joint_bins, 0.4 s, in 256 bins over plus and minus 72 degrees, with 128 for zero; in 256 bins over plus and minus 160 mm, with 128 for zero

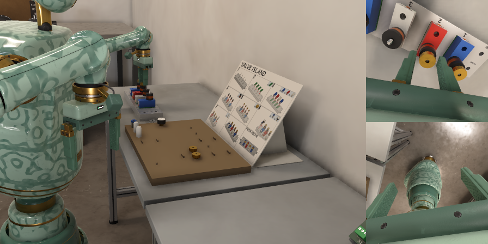R joints 143 86 -111 138 -117 128 -141, 311 -340 182, 0 0 -100, -50 -86 0, 110. L joints 133 114 -107 95 127 -133 -115, 254 655 91, 0 0 -100, -58 82 0, 36. Torso joints 288. Base. Camera 531 -1057 520, -5 94 -34, 100 6 3

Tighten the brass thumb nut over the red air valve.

127 128 128 128 128 127 128 255 112 126 135 128 126 141 212 84 129 128 128 128
